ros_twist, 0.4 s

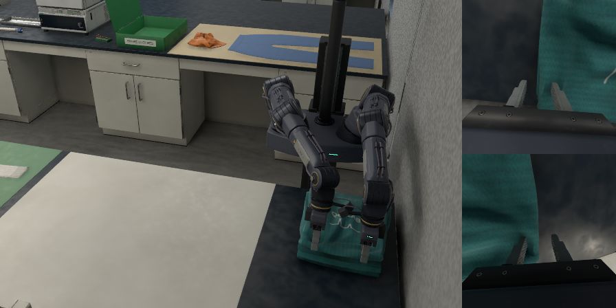R 707 46 92, 28 -1 -96, 96 -3 28, 46. L 714 199 92, 7 -1 -100, -100 3 -7, 46. Base. Camera 1856 63 1128, -82 -22 -53, -26 97 0

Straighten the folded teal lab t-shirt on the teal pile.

right_twist: {linear: {x: -0.003, y: 0.002, z: 0.032}, angular: {x: 0.00, y: 0.00, z: 0.00}}
right_gripper: {position: 0.046}
left_twist: {linear: {x: -0.003, y: 0.000, z: 0.035}, angular: {x: 0.00, y: 0.00, z: 0.00}}
left_gripper: {position: 0.046}
cmd_vel: {linear: {x: 0.000, y: 0.000}, angular: {z: 0.000}}
